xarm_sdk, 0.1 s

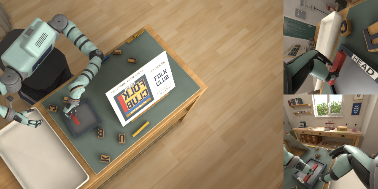R 423 -322 265, 24 67 -70, 94 -33 0, 62, tips 13 2 105, 18 77 106, 3 77 105. L 520 -193 66, 42 -17 -89, 38 93 0, 9, tips 14 -24 104, 14 -52 105, 6 -37 53. Base. Camera 1037 -436 1814, -14 31 -94, 84 54 6
right.set_servo_cartesian([423.5, -321.6, 264.5, 179.6, -45.3, 70.8])
right.set_gripper_position(654)
right.move_thumb(12.6, 1.9, 104.6)
right.move_index(17.8, 76.5, 105.8)
right.move_middle(3.4, 76.5, 105.2)
left.set_servo_cartesian([520.0, -193.2, 65.8, 179.8, 26.7, 157.8])
left.set_gripper_position(93)
left.move_thumb(14.3, -23.5, 104.2)
left.move_index(13.9, -52.4, 105.4)
left.move_middle(5.7, -37.4, 52.6)
base.move(0.0, 0.0, 0.0)

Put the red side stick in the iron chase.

right.set_servo_cartesian([423.4, -321.0, 264.8, 179.6, -45.3, 70.8])
right.set_gripper_position(658)
right.move_thumb(13.2, 1.9, 104.4)
right.move_index(17.8, 76.6, 105.8)
right.move_middle(3.4, 77.1, 105.3)
left.set_servo_cartesian([520.8, -200.7, 61.9, 179.8, 27.1, 155.8])
left.set_gripper_position(0)
left.move_thumb(15.3, -39.6, 99.2)
left.move_index(15.9, -36.6, 99.3)
left.move_middle(5.7, -37.4, 52.5)
base.move(0.0, -0.1, 0.0)
